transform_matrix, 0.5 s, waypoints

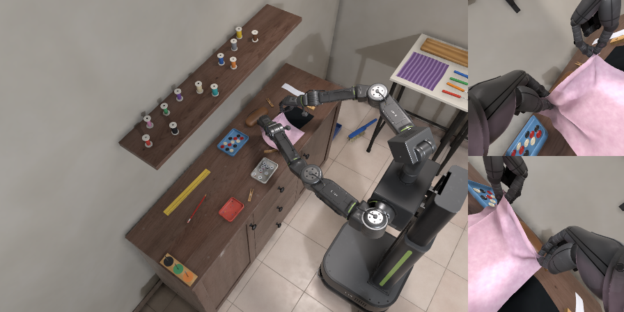R 741 -204 322, 33 8 -94, 91 23 34, 0, tips 14 37 102, 20 47 105, 5 45 103, -8 36 47, -18 35 42. L 765 -64 328, 29 -19 -94, -81 48 -35, 0, tips 11 -36 105, 21 -39 104, 5 -42 107, -8 -36 47, -18 -35 43. Base. Camera 69 959 1903, 38 -41 -83, -80 -60 -7
right matrix: -0.242 0.913 0.327 0.741 0.970 0.228 0.081 -0.204 -0.001 0.337 -0.941 0.322; gripper: 0.000; thumb: 0.014 0.037 0.102; index: 0.020 0.047 0.105; middle: 0.005 0.045 0.103; ring: -0.008 0.036 0.047; little: -0.018 0.035 0.042
left matrix: -0.515 -0.806 0.292 0.765 -0.857 0.480 -0.187 -0.064 0.010 -0.347 -0.938 0.328; gripper: 0.000; thumb: 0.011 -0.036 0.105; index: 0.021 -0.039 0.104; middle: 0.005 -0.042 0.107; ring: -0.008 -0.036 0.047; little: -0.018 -0.035 0.043
base: 0.000 0.000 0.000

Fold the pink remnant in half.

right matrix: -0.235 0.945 0.229 0.674 0.972 0.229 0.051 -0.195 -0.004 0.235 -0.972 0.299; thumb: 0.014 0.043 0.100; index: 0.018 0.041 0.102; middle: 0.005 0.042 0.102; little: -0.018 0.035 0.043
left matrix: -0.507 -0.837 0.204 0.696 -0.862 0.492 -0.124 -0.052 0.004 -0.238 -0.971 0.300; thumb: 0.015 -0.059 0.095; index: 0.016 -0.029 0.100; middle: 0.004 -0.030 0.100; little: -0.018 -0.034 0.043
